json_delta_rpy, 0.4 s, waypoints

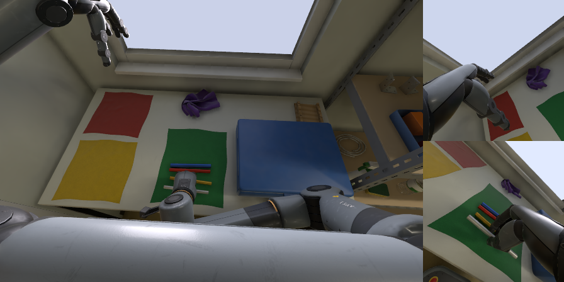R 282 106 839, 1 0 -100, 100 3 1, 7, tips 17 35 124, 25 59 125, 6 59 124, -13 56 121. L 542 273 1197, 0 0 -100, -100 0 0, 96, tips 17 13 122, 29 -106 123, 6 -107 125, -18 -107 121. Base. Head 3 60. Camera 117 4 1472, 50 3 -87, 5 -100 0

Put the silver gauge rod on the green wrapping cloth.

{"right": {"position": {"x": 6.7, "y": 0.2, "z": -16.3}, "rotation": {"roll": -0.1, "pitch": 0.0, "yaw": -0.2}, "grip": 0.00, "thumb": {"thumb_x": 0.4, "thumb_y": 11.6, "thumb_z": -3.6}, "index": {"index_x": -1.0, "index_y": -7.2, "index_z": -2.3}, "middle": {"middle_x": 0.0, "middle_y": -2.7, "middle_z": -1.0}, "ring": {"ring_x": 0.0, "ring_y": -3.0, "ring_z": -0.9}}, "left": {"position": {"x": 0.0, "y": -0.2, "z": 0.0}}}
